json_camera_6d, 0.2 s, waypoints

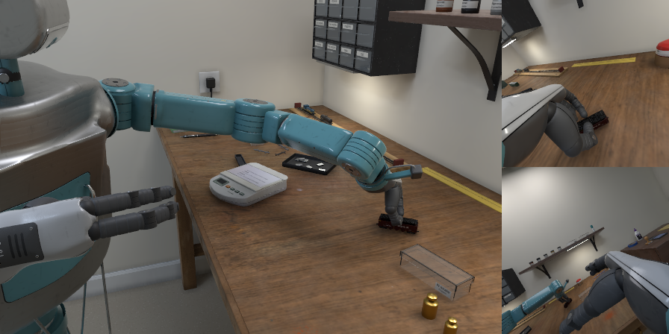R -141 38 460, 42 -17 89, 90 -8 -43, 96, tips 15 -12 123, 21 106 124, 4 106 125. L 316 114 890, 33 91 25, -37 37 -86, 5, tips 17 -32 106, 19 -59 108, 6 -44 68. Camera 1255, -1 -92 -38
{"right": {"position": [-0.141, 0.038, 0.460], "rotation": [-0.143, -0.983, -0.116, 0.898, -0.079, -0.433], "gripper": 0.096, "thumb": [0.015, -0.012, 0.123], "index": [0.021, 0.106, 0.124], "middle": [0.004, 0.106, 0.125]}, "left": {"position": [0.316, 0.114, 0.890], "rotation": [0.869, -0.193, -0.456, -0.367, 0.366, -0.855], "gripper": 0.005, "thumb": [0.017, -0.032, 0.106], "index": [0.019, -0.059, 0.108], "middle": [0.006, -0.044, 0.068]}}

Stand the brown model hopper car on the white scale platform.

{"right": {"position": [-0.141, 0.038, 0.460], "rotation": [-0.143, -0.983, -0.116, 0.898, -0.079, -0.434], "gripper": 0.096, "thumb": [0.015, -0.012, 0.123], "index": [0.021, 0.106, 0.124], "middle": [0.004, 0.106, 0.125]}, "left": {"position": [0.316, 0.116, 0.891], "rotation": [0.865, -0.190, -0.464, -0.376, 0.366, -0.851], "gripper": 0.002, "thumb": [0.017, -0.033, 0.105], "index": [0.019, -0.056, 0.106], "middle": [0.006, -0.044, 0.068]}}
